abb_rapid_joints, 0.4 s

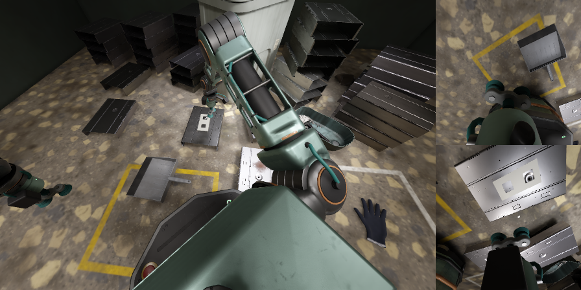R joints 117 6 -22 81 -20 -35 -39, 599 -402 228, 0 -1 -100, 57 -82 0, 40. L joints 145 27 34 116 48 -33 -12, 475 237 395, 0 -1 -100, 0 -100 1, 40. Torso joints 23. Camera 105 -45 812, 43 -35 -83, -63 -78 0
T_ROB_R: MoveAbsJ [117.3,6.3,-22.0,81.4,-20.1,-35.4,-38.6], vmax, fine, tool0;
T_ROB_R: g_MoveTo 40.0;
T_ROB_L: MoveAbsJ [145.4,26.6,34.3,116.5,47.6,-32.9,-12.0], vmax, fine, tool0;
T_ROB_L: g_MoveTo 40.0;
Set_torso [23.4];

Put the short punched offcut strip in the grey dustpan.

T_ROB_R: MoveAbsJ [101.4,9.0,-17.6,55.3,-21.3,-43.8,-40.9], vmax, fine, tool0;
T_ROB_L: MoveAbsJ [148.2,32.4,26.5,114.0,50.2,-33.1,-23.7], vmax, fine, tool0;
